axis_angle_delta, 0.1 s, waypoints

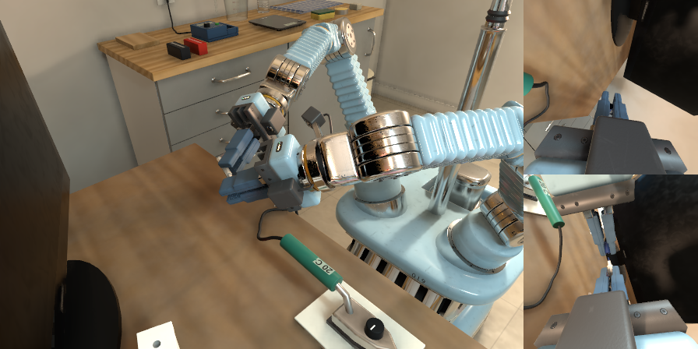R 634 -93 139, 88 35 -31, 41 -25 88, 8. L 672 -40 136, 49 -75 -45, 41 -25 88, 9. Camera 894 316 459, -50 -64 -58, -77 64 -4

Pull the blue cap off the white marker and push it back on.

right position: 0.1 -0.1 0.0; rotation: 0.48 0.87 -0.15 0.5; gripper: 0.0
left position: -0.5 -1.3 -0.2; rotation: -0.86 -0.14 0.49 0.3; gripper: 0.0
